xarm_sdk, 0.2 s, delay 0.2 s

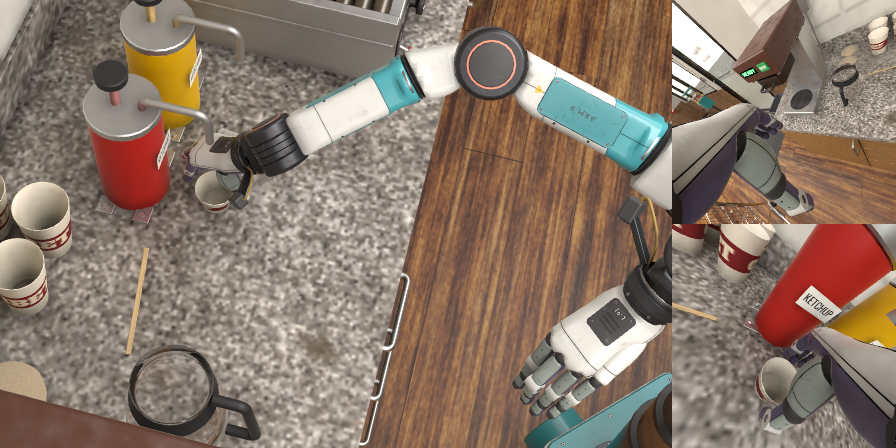R 577 -652 36, 0 0 -100, 46 -89 0, 77, tips 15 1 122, 21 94 122, 4 94 123, -13 95 119, -28 94 102. L 449 -50 431, 0 0 -100, -100 0 0, 93, tips 15 10 122, 21 -103 119, 4 -105 123, -13 -106 119, -28 -102 98. Camera 966 190 1556, -30 -40 -87, -86 51 6
right.set_servo_cartesian([577.5, -652.3, 36.0, 179.8, 0.0, 27.6])
right.set_gripper_position(707)
right.move_thumb(15.1, 1.2, 122.1)
right.move_index(21.2, 93.5, 121.9)
right.move_middle(3.7, 93.6, 122.8)
right.move_ring(-12.6, 94.7, 119.3)
right.move_little(-27.8, 93.8, 102.4)
left.set_servo_cartesian([449.2, -50.4, 431.2, 179.9, 0.0, -89.9])
left.set_gripper_position(850)
left.move_thumb(15.0, 9.7, 122.0)
left.move_index(21.2, -103.4, 119.1)
left.move_middle(4.0, -104.9, 122.9)
left.move_ring(-12.5, -105.6, 119.4)
left.move_little(-28.4, -101.5, 98.4)

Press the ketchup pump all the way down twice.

right.set_servo_cartesian([524.2, -663.7, 67.9, 179.9, 0.0, 27.6])
right.set_gripper_position(781)
right.move_thumb(15.1, -2.6, 122.0)
right.move_index(21.1, 96.9, 121.3)
right.move_middle(3.7, 98.3, 122.8)
right.move_ring(-12.6, 98.0, 119.2)
right.move_little(-27.8, 96.6, 101.3)
left.set_servo_cartesian([448.4, -50.6, 431.5, 180.0, 0.0, -89.9])
